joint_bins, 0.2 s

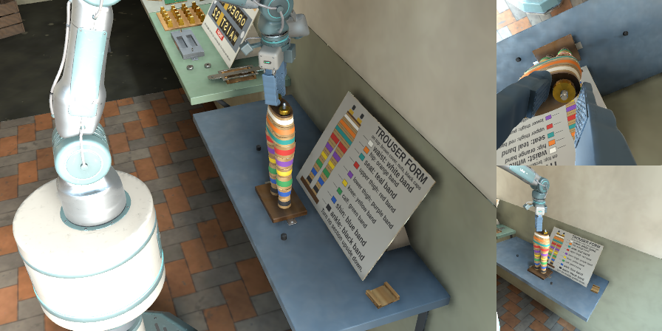R joints 4 11 102 6 62 37, 528 -16 328, 9 8 -99, 69 71 12, 35. Torso joints 109. Base. Camera -8 -1138 1041, 29 74 -60, 92 -39 -4

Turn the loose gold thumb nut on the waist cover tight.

129 130 125 132 138 41 99 128 128 128 128
